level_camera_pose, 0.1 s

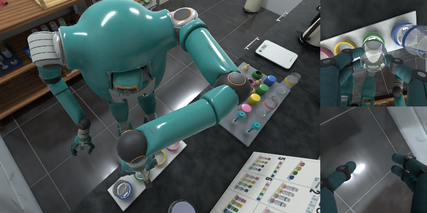R -457 1071 293, -24 86 -45, -92 -34 -17, 61, tips 0 -39 145, 12 39 146, -12 39 146. L -51 607 113, 0 100 -1, -91 -1 -42, 32, tips 0 26 145, 12 -24 147, -12 -24 147. Base. Camera 1536, 3 86 51, 100 -3 0
R386768323476586455408466483061t500500500i500500500m500500500 L487652278500600499409499458032t500500500i500500500m500500500 B500500500

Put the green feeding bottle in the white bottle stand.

L487652278500600499409499458019t500499500i500501499m500501500
